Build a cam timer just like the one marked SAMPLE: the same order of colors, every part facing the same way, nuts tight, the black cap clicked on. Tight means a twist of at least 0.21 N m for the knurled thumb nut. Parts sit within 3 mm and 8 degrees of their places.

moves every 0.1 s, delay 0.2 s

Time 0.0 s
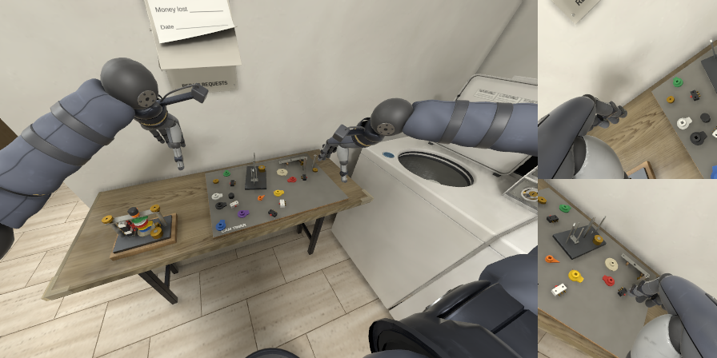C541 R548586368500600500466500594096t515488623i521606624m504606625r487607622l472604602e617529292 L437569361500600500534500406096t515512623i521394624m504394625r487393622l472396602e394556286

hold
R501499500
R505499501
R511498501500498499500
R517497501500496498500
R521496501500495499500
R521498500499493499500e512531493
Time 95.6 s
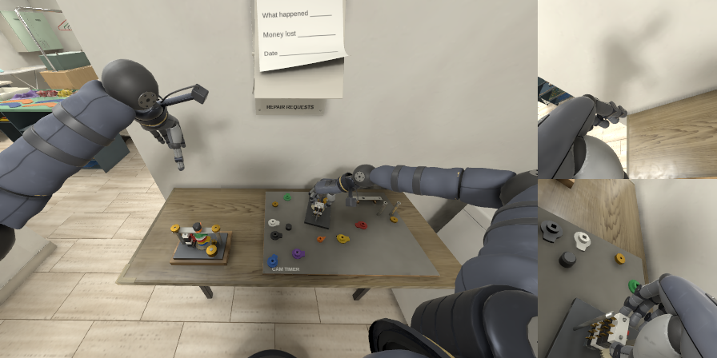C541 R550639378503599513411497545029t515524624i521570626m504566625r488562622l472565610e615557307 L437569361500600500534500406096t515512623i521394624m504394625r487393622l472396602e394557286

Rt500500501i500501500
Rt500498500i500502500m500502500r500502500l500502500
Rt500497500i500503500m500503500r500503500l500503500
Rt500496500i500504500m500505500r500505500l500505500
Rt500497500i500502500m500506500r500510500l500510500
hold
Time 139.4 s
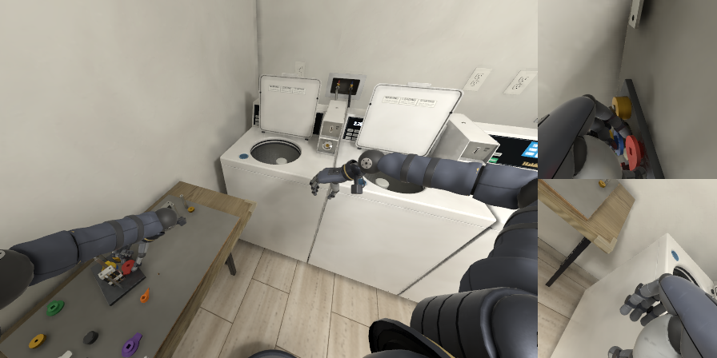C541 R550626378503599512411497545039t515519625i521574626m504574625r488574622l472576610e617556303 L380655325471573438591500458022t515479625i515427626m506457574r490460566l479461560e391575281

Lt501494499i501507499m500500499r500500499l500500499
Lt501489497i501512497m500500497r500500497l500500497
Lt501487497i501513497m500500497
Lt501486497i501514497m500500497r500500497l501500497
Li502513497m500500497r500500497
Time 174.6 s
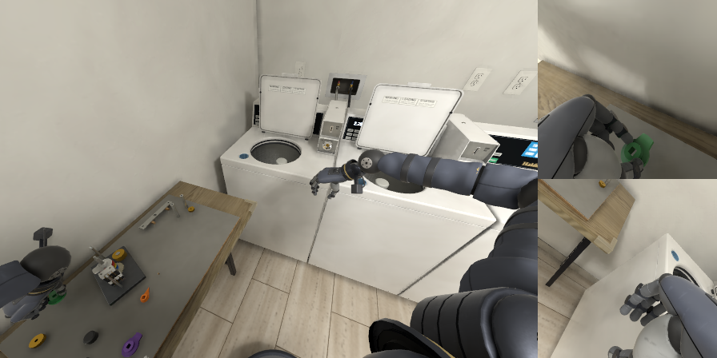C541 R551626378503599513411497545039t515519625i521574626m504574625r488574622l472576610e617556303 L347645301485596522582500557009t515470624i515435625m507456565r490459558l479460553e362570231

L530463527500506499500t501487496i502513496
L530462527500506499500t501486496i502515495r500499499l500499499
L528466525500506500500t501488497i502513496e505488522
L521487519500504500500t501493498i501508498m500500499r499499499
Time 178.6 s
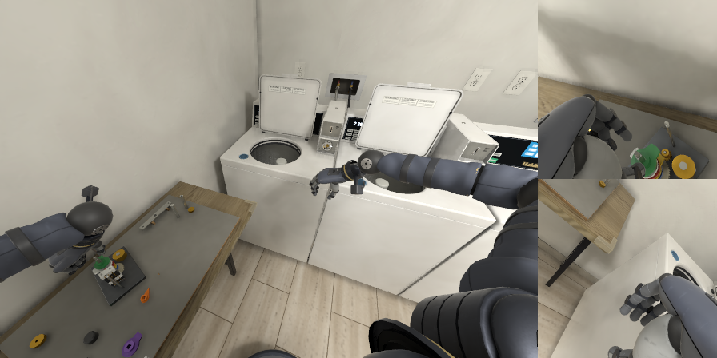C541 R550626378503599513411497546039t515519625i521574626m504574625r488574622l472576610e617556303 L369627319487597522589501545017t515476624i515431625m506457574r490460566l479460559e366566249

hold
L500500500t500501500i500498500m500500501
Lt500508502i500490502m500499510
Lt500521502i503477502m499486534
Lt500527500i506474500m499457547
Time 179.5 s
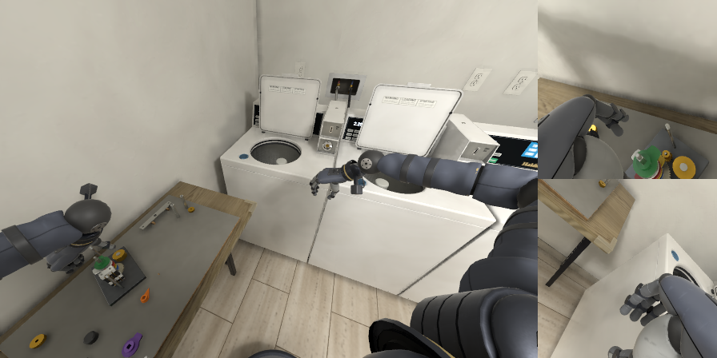C541 R550626378503599512411497545039t515519625i521574626m504574625r488574622l472576610e617556303 L369626319487597522589502545089t515507624i521399626m505408626r490460566l478461560e366565249

hold
L501494503500503500500t500493501i500509501m500510500
L504484509499507500500t500489501i500512501m500512500
L509483519498514499500t500485501i500512500m500512500
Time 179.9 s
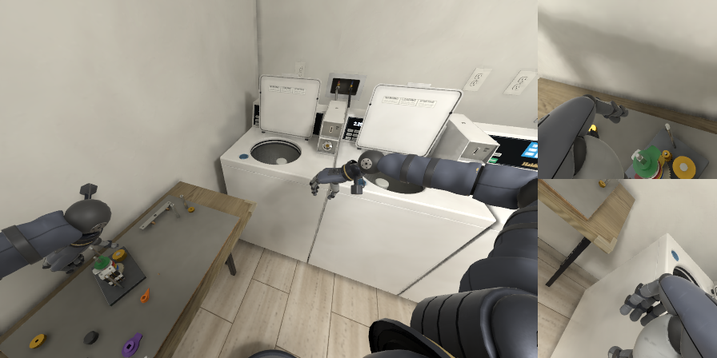C541 R550626378503599512411497545039t515519625i521574626m504574625r488574622l472576610e617556303 L369626319487597522589502545096t515512623i523395625m506395625r490460566l478461560e366565249

L515491530496523499500t500488500i500511500m500512500
L517499537495528500500t500488500i500511500m500512500
L518503539495530500500t500487500i500512500m500512500e508495518
L518504539496530500500t500488500i500511500m500512500e508494517
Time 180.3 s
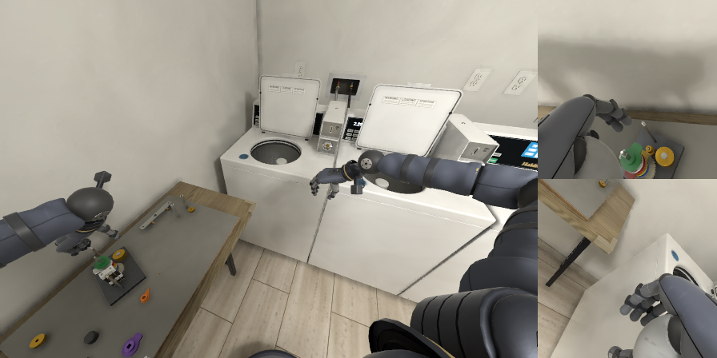C541 R550626378503599513411497545039t515519625i521574626m504574625r488574622l472576610e617556303 L374621330494598520598502519067t515495624i523412626m506413625r490460566l478461560e367563252

L518506538496530501500t500490500i500512500m500512500
L519509538496530501500t500491500i500512500m500511500
L519511538496529501500t500491500i500506500m500505500
L519513538497529502500t500497500i500504500m500504500
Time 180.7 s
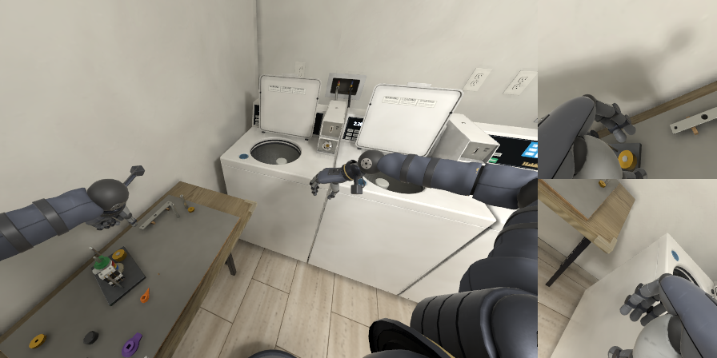C541 R550626378503599513411497545039t515519625i521574626m504574625r488574622l472576610e617556303 L383623346501599513596503473037t515480625i523428626m506429625r490460566l478461560e371561261

L519514539497530503500t500496500e514503519
L519513539497530503500t500497499i500504499m500503499r500500499e516504520
L519512538498530503500t500498500i500501500m500501500e517505520
L518512534499527503500t500499500
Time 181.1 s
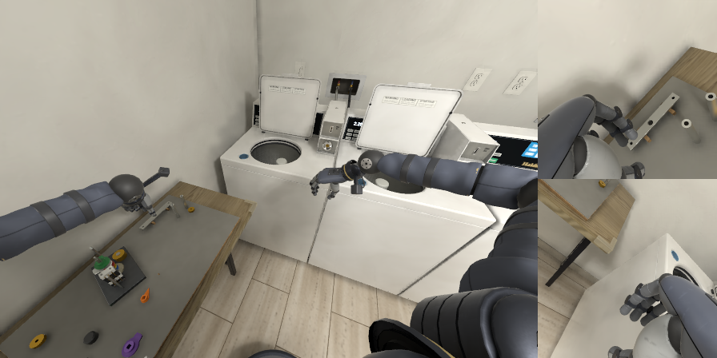C541 R551626378503599513411497546039t515519625i521574626m504574625r488574622l472576610e617556303 L391629363502600506574502433025t515474625i523434626m506434625r490460566l478461560e377563269

L514509529500522503500m500499500
L509506519500514502500
L504503507500506501500
hold
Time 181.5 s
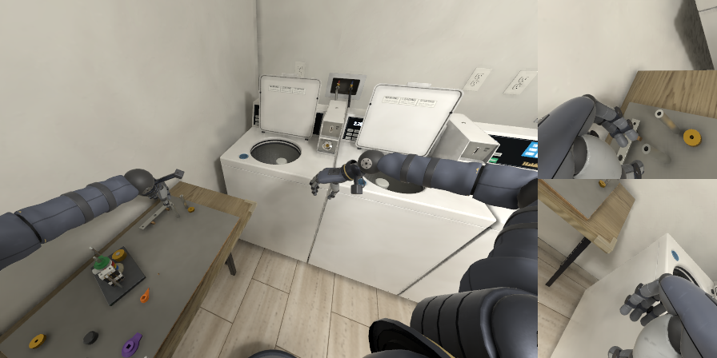C541 R550626378503599512411497545039t515519625i521574626m504574625r488574622l472576610e617556303 L398633377499600503545503411023t515472624i523434626m506434625r490460566l478461560e385565278

L499500499501500500500
hold
hold
L500509501
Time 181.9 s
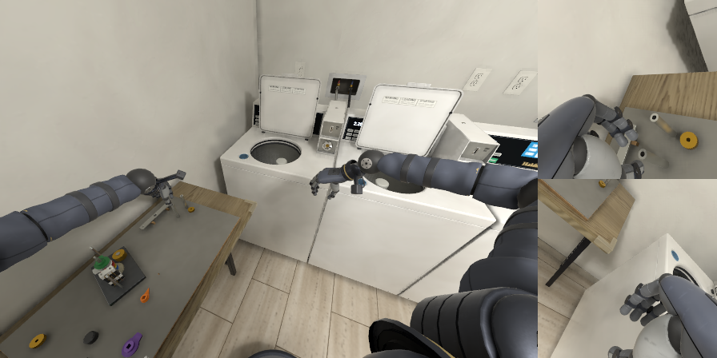C541 R550626378503599513411497546039t515519625i521574626m504574625r488574622l472576610e617556303 L399633378498600503542504409023t515472624i523434626m506434625r490460566l478461560e386566279

L500517501
L500518500r500500501
L499515500
L500511500
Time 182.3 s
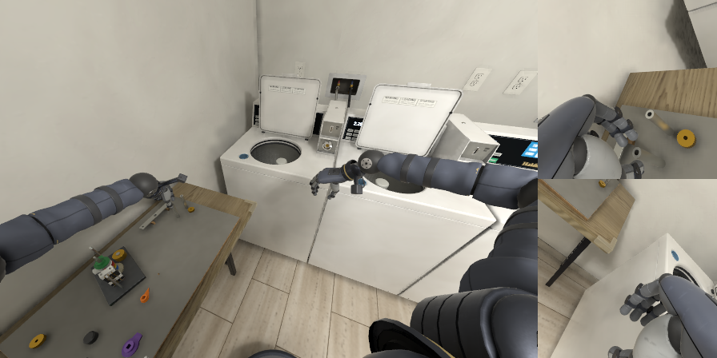C541 R550626378503599512411497545039t515519625i521574626m504574625r488574622l472576610e617556303 L399638379499600503542504409023t515472624i523434626m506434625r490460566l478461560e387568280

L501507500
hold
L500500500499499500500
hold
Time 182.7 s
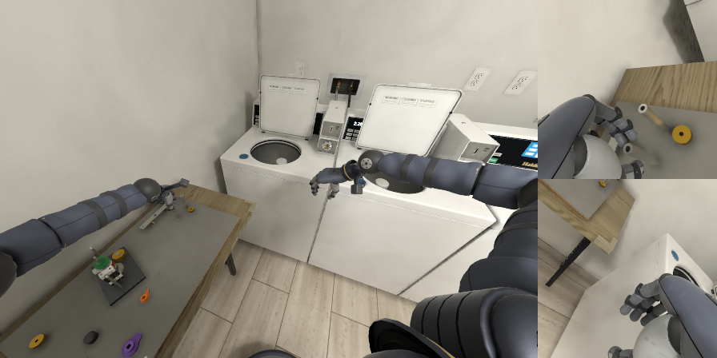C541 R550626378503599512411497545039t515519625i521574626m504574625r488574622l472576610e617556303 L399643379499600503542504409023t515472624i523434626m506434625r490460566l478461560e388571280

L500500500500500500500
Lt500496500i500505500m500504500
L499500499t500495500i500506500
Lt500495500i500506500m500504500
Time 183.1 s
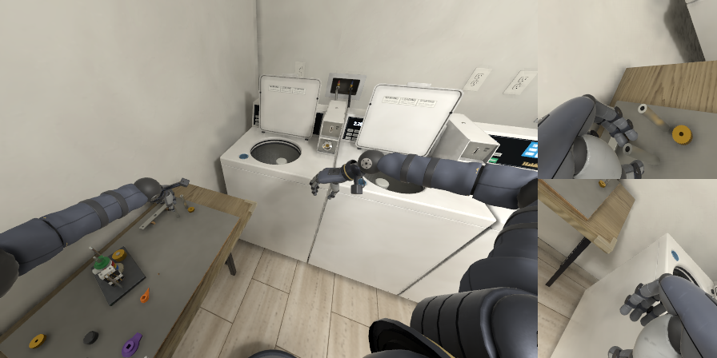C541 R550626378503599512411497545039t515519625i521574626m504574625r488574622l472576610e617556303 L399643379499600503542503409023t515472624i523435626m506434625r490460566l478461560e389571280

Lt500495500i500506500m500504500
Lt500496500i500506500m500504500
Lt500495500i500507499m500505500
Lt500500499i500501499m500505500
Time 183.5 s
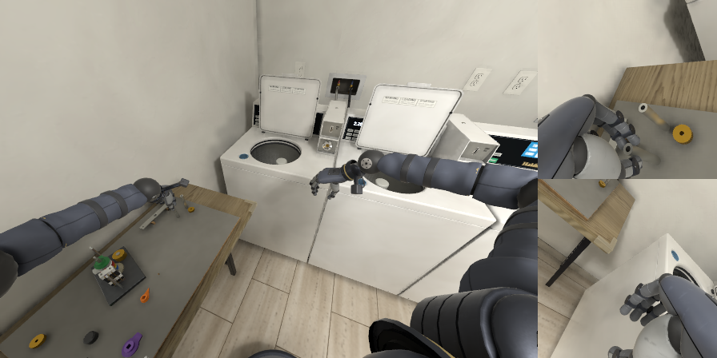C541 R550626378503599512411497545039t515519625i521574626m504574625r488574622l472576610e617556303 L399643379499600503542503409010t515466625i524442626m506440625r490460566l478461560e388571280

Lm500505500
Lt501494498i499504499m500500499r500500499
Lt501488497i499507498m500501498r500500497l501499498
Lt501490498i499506499m500500499
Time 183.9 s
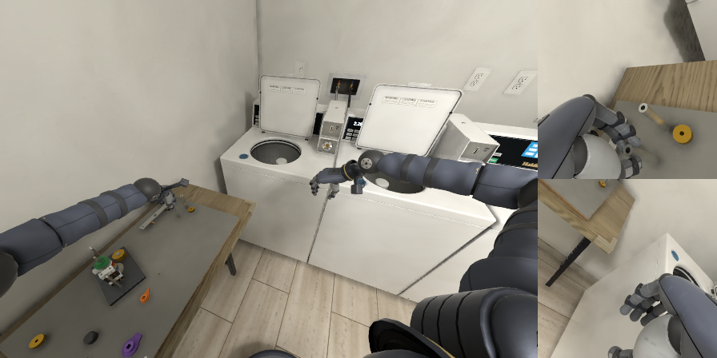C541 R550626378503599512411497545039t515519625i521574626m504574625r488574622l472576610e617556303 L399643379499600503542503409008t515467624i524444625m506445626r490460566l478461560e388571280

L500499500t501491498m500503499r500500497l501500497
L500498500r500500497l500500498
L500494500i498506498m500504498r500500497l500500498e499493500
L500488500r500500497l501499498
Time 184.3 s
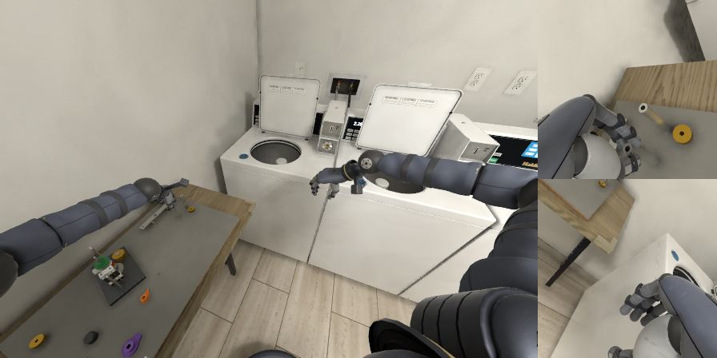C541 R550626378503599512411497545039t515519625i521574626m504574625r488574622l472576610e617556303 L399642379499600503542503409005t514464624i524445626m506443625r490460563l479461557e388571280

L500481499
L499476498500499500500r500499497l500499498
L494473493500493500500
L488474486500486500500l500500498
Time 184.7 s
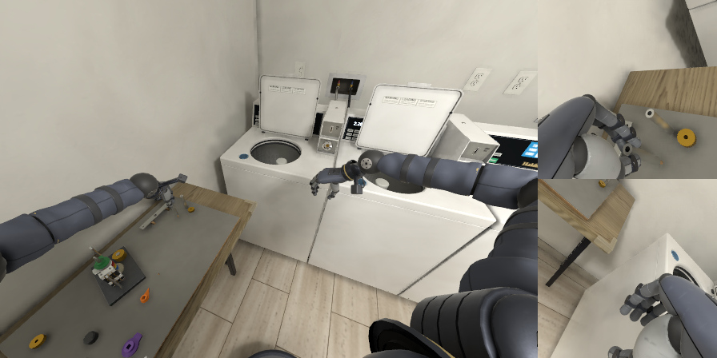C541 R550626378503599512411497546039t515519625i521574626m504574625r488574622l472576610e617556303 L399636378498600503543503410005t514464624i524445626m507443625r490460560l479460554e387568280

L481480478500479500500i499507498r500499498l500499498
L477487471500473499500t502490497i499507497e488489488
L475490469500470500500t503489497i498508497r500499499e490490489
L474491469499469500500t503488496m499504498r500498499e493494493
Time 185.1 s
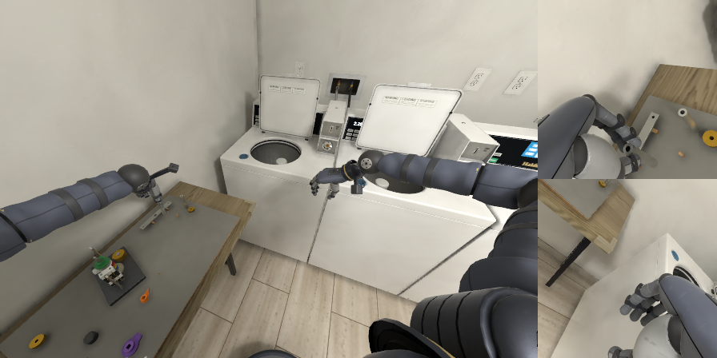C541 R550627378503599512411497545039t515519625i521574626m504574625r488574622l472576610e617556303 L392626371498600503564504423005t514464624i524445626m507443625r490459557l478459552e383563276

L474491470499469500500e494496493
L474490470499470500500e494495493
L474491469499470500500e494495492
L474491469499469500500e495497493
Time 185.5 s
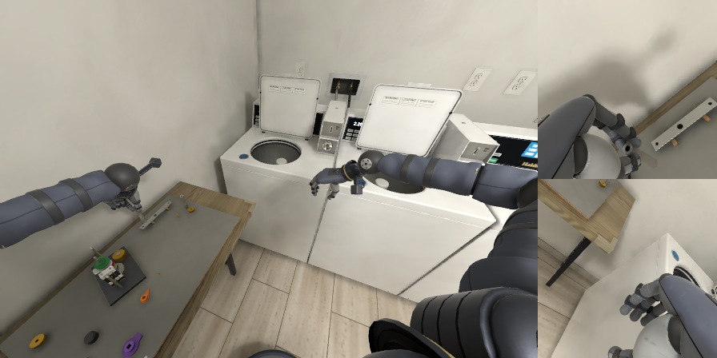C541 R550627378503599512411497545039t515519625i521574626m504574625r488574622l472576610e617556303 L381622357497600502592503461004t515463624i524445626m506443625r490457556l478458551e378560271

L473490469499469500500e495496494
L474491469499470500500
L474491469499470500500
L475491470499470500500
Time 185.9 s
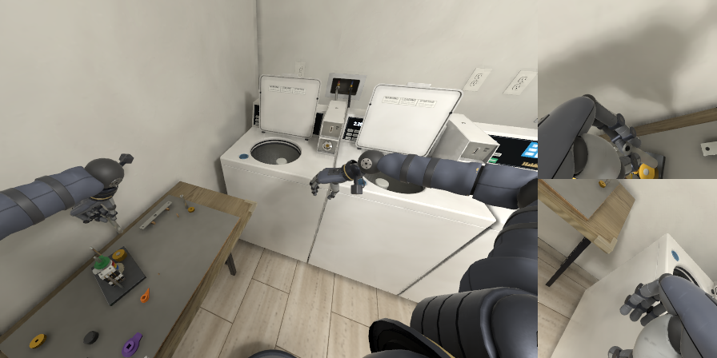C541 R550626378503599512411497545039t515519625i521574626m504574625r488574622l472576610e617556303 L369618344497600501600503506004t515463624i524445626m506443625r490457556l478458551e376558268

L477492474499473500500
L482494479499479500500
L490497488499488500500t502489497i498509497
hold
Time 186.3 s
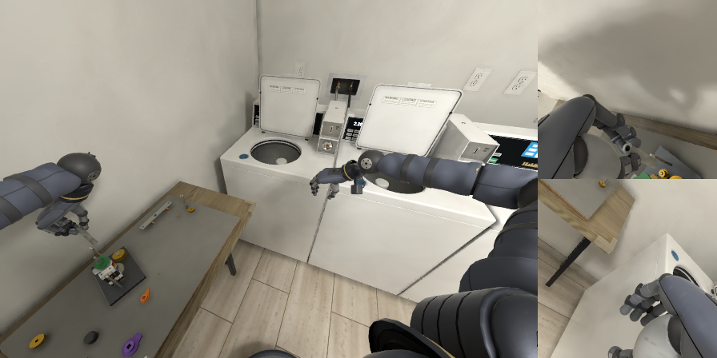C541 R550626378503599513411497545039t515519625i521574626m504574625r488574622l472576610e617556303 L358614332497600499588503547004t515463624i524445626m506443625r490457556l478458551e373558265

L500500500
hold
L500500500501500500500
L500501500504500502500
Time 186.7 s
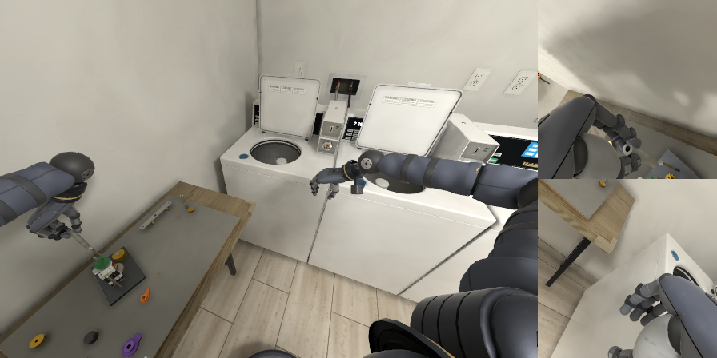C541 R550626378503599512411497545039t515519625i521574626m504574625r488574622l472576610e617556303 L357613330497600498585504552004t514464624i524446626m506443625r490457556l478458551e373558264

L500502499506500504500
L500503499504500503500
L500505500e499498498
L500507500
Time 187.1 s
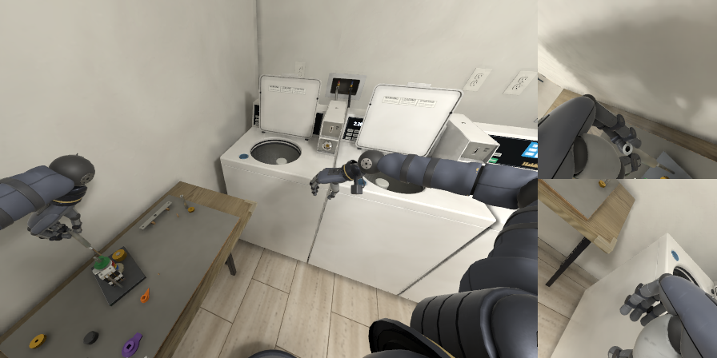C541 R551626378503599512411497545039t515519625i521574626m504574625r488574622l472576610e617556303 L357614330494600504585503553004t514464624i524446626m506443625r490457556l478458551e372558262

L501507500i498509496m500503499
hold
hold
hold
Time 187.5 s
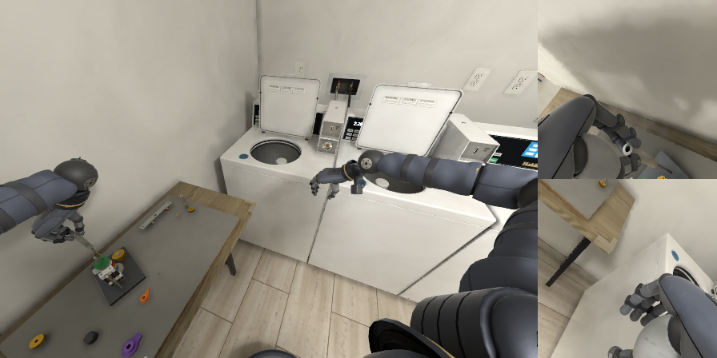C541 R550626378503599512411497545039t515519625i521574626m504574625r488574622l472576610e617556303 L357617330493600504585504553004t514464625i524446626m506443625r490457556l478458551e372558262

hold
L500507500
L499514500
L499518500
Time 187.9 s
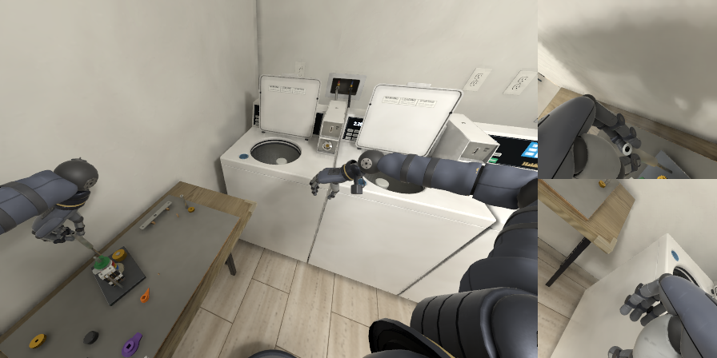C541 R550626378503599513411497545039t515519625i521574626m504574625r488574622l472576610e617556303 L357617330493600504585504553004t514464624i524446626m506443625r490457556l478458551e372559262

L500520500
L501520500
L501520500
L500520500
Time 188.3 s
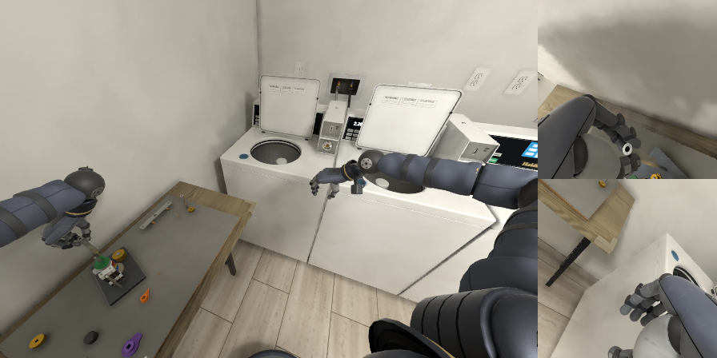C541 R551626378503599513411497545039t515519625i521574626m504574625r488574622l472576610e617556303 L357625330493600504585504553004t514464624i524446626m506443625r490457556l478458551e372562263

L500520500
L500518500
L500517500
L500513500t504489497e502503502
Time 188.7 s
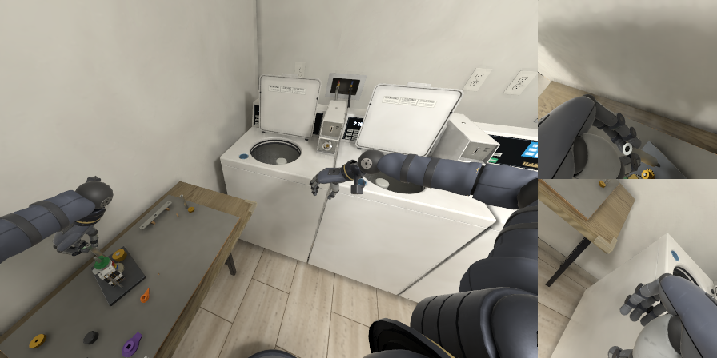C541 R550626378503599513411497545039t515519625i521574626m504574625r488574622l472576610e617556303 L357634330493600504585504553004t514464624i524446626m506443625r490457556l478458551e373567264

L500508499
L500503500
hold
hold
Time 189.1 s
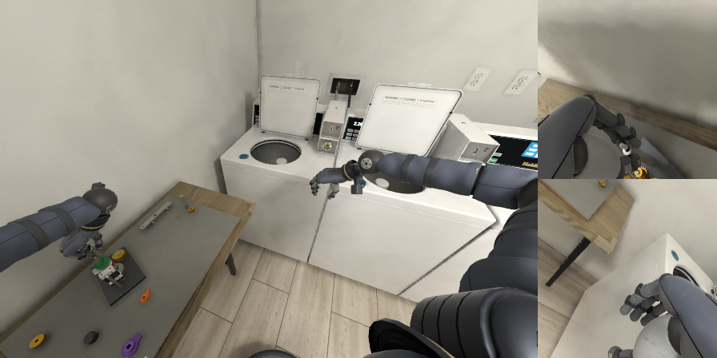C541 R550626378503599512411497546039t515519625i521574626m504574625r488574622l472576610e617556303 L357639330493600504585504553004t514464625i524446626m506443625r490457556l478458551e374569265

Lt503492497i499507497m500502499
Lt501497499i500502499m500501500
Lt500501500i500499500m500499500
Lt500502500i500498500m500498500
Lt500503500i500497500m500497500
Lt500504500i500496500m500496500
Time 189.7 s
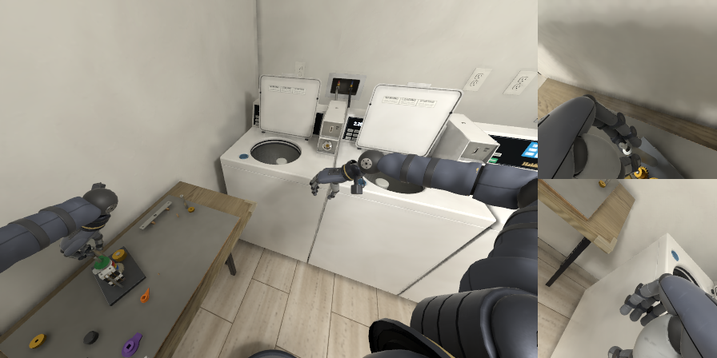C541 R550626378503599512411497545039t515519625i521574626m504574625r488574622l472576610e617556303 L357640330493600504585504553006t514465625i525445626m506443625r490457556l478458551e374569265

Lt500504500i499493500m500495500r500502504l501502502
Lm500497500l501503503
Lt501501500r500502507l500502505
Li500499500l500501504
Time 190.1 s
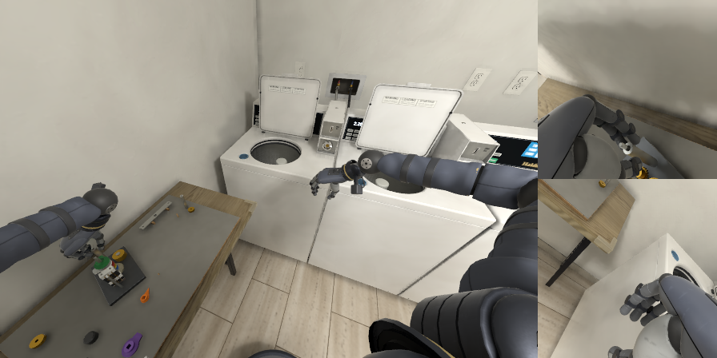C541 R550626378503599512411497545039t515519625i521574626m504574625r488574622l472576610e617556303 L357639330493600504585504553015t514469625i524440626m506438625r490458557l478459552e374569265

L500499500r500500504
L500496500l501500502
L500491499m501500500r500500502
L500482499l500500502
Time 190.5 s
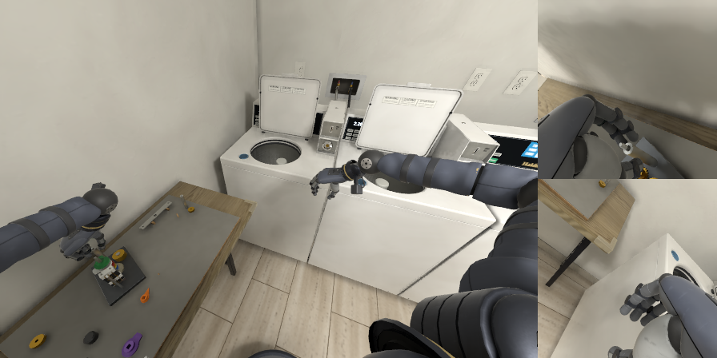C541 R550626378503599512411497545039t515519625i521574626m504574625r488574622l472576610e617556303 L357639330493600504585504553018t515470625i524436626m506437625r490460564l479461557e374569265

L500476500
L500475500
L500479500
L500487500
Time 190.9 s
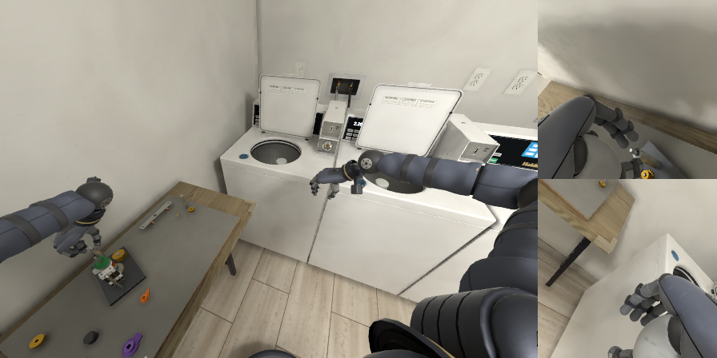C541 R550626378503599512411497545039t515519625i521574626m504574625r488574622l472576610e617556303 L357632330493600504585504553018t515470625i524436626m507437625r491460566l479461559e373566264

hold
hold
hold
L511502514500513500500t500502500i500498500m500497500
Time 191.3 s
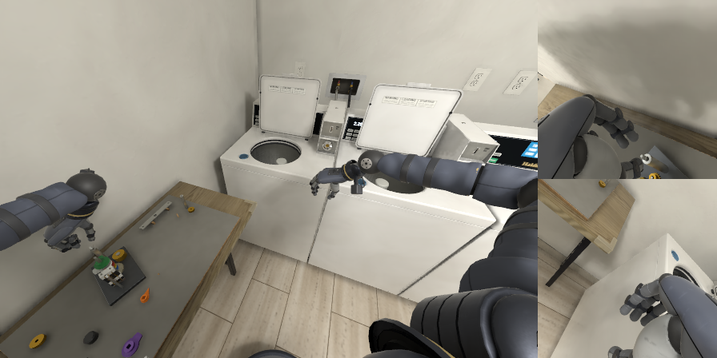C541 R550626378503599512411497545039t515519625i521574626m504574625r488574622l472576610e617556303 L357626330493600504585503553018t515470625i524436626m507437625r491460566l479461559e372564263

L521504528500525500500e506496510
L525504532499529500500
L525503532499530500500
L524504532499530500500
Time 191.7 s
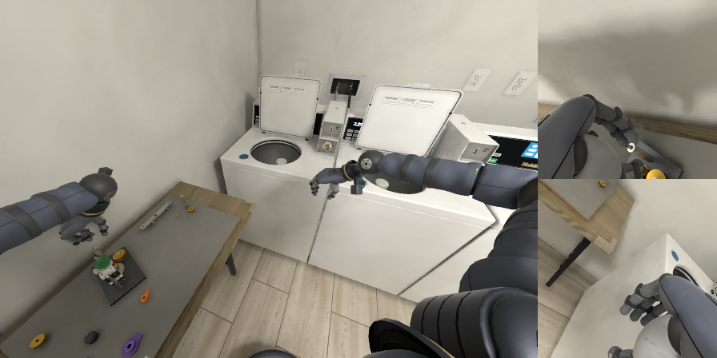C541 R551627378503599513411497546039t515519625i521574626m504574625r488574622l472576610e617556303 L363628338495600505595504530022t515472625i524435626m507434625r491460566l479461559e374563265

L524504532499529500500
L523504532499529500500e507498509
L524504532500529500500e507499509
L524503532500529500500e507499509
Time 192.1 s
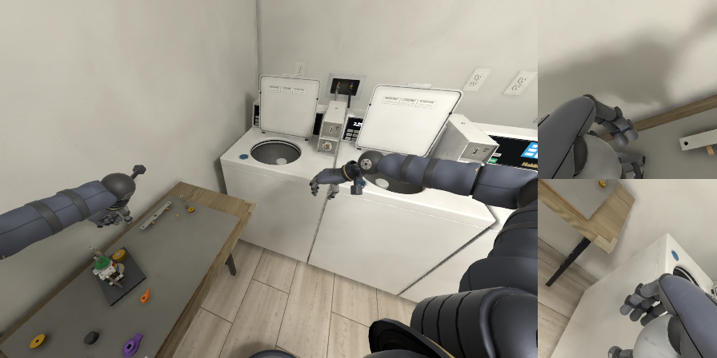C541 R550627378503599513411497545039t515519625i521574626m504574625r488574622l472576610e617556303 L374630352497600505599504485023t515472625i524434626m507434625r491460566l479461559e377564270

L524503532499530500500
L524503532500530500500
L524503532500529500500
L524504532500529500500
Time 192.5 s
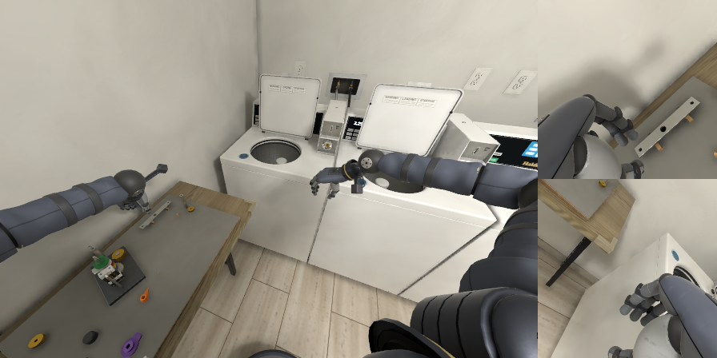C541 R550626378503599512411497545039t515519625i521574626m504574625r488574622l472576610e617556303 L385630366499600504582503442023t515472625i524434626m507434625r491460566l479461559e381562274

L523504532500529500500
L523504531500528501500e518504515
L522504530500527501500
L519503526501524500500
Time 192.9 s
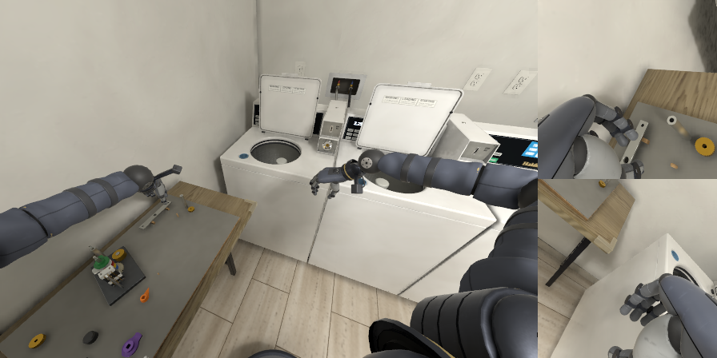C541 R551626378503599513411497546039t515519625i521574626m504574625r488574622l472576610e617556303 L396632380499600503549503413023t515472625i524434626m507434625r491460566l479461559e387565280

L515502521501518500500
L508501511501510500500
L502500503
hold
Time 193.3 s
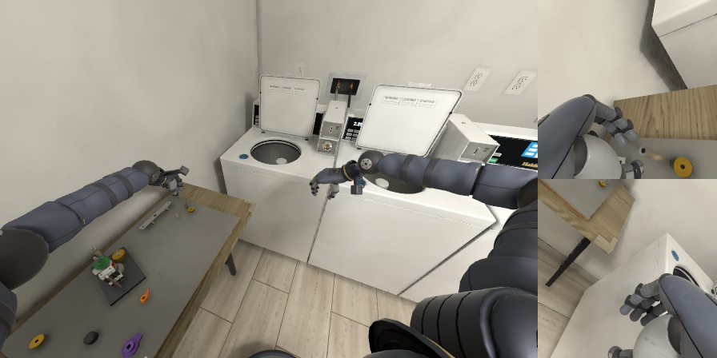C541 R550627378503599512411497546039t515519625i521574626m504574625r488574622l472576610e617556303 L404634391499600503518503402023t515472625i524434626m507434625r491460566l479461559e396569287

hold
L500509500
L500517501
L500517501499500500500
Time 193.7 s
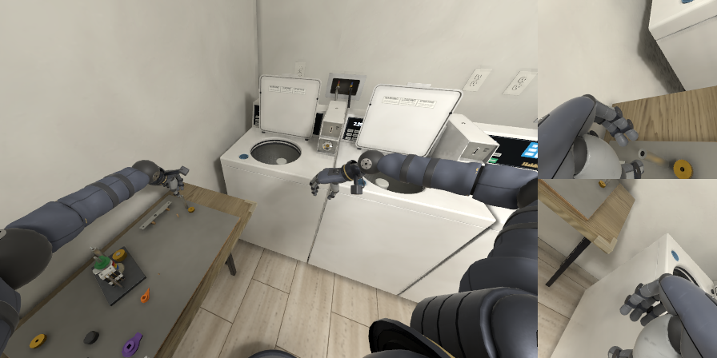C541 R550626378503599513411497545039t515519625i521574626m504574625r488574622l472576610e617556303 L404634391500600504517504402023t515472625i524434626m507434625r491460566l479461559e397570287

L500513501
L500510500
L500506500
L500503500
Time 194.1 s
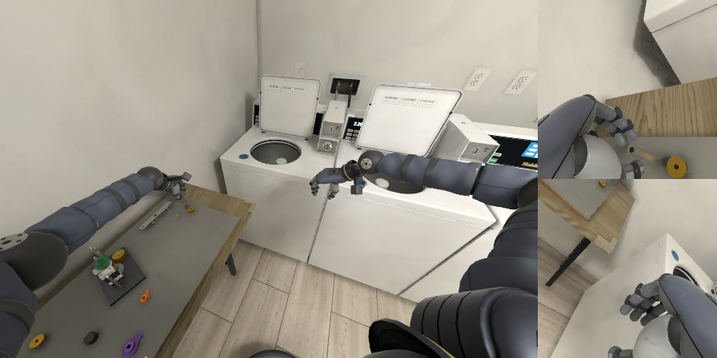C541 R550627378503599512411497545039t515519625i521574626m504574625r488574622l472576610e617556303 L404641391500600503517503402023t515472625i524434626m507434625r491460566l479461559e400574288

hold
hold
hold
Lt500494500i500506500m500505500
hold
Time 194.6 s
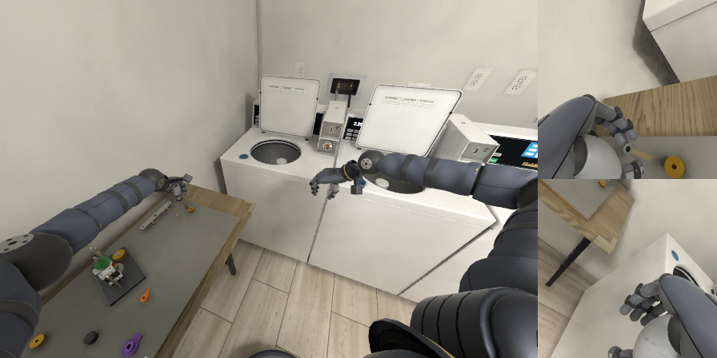C541 R550627378503599512411497545039t515519625i521574626m504574625r488574622l472576610e617556303 L404643391500600503517503402023t515472625i524434626m507434625r491460566l479461559e401575289

Lt500494500i500506500m500505500
Lt500495500i500506500m500505500
Lt500495500i500506500m500505500
Lt500495499i500507499m500505500
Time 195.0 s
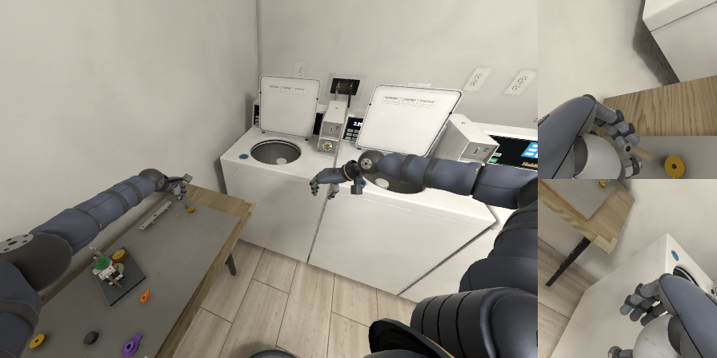C541 R550627378503599512411497545039t515519625i521574626m504574625r488574622l472576610e617556303 L404643391500600503517503402011t515466625i524441626m507439625r491460566l479461559e401575289

Lt500497499i499503499m499501500
Lt501492497i499503498m499502498r500500499l500499499
Lt502487496i498505498m499504497r500500497l501500497
Lt502487496i499506498l501499497
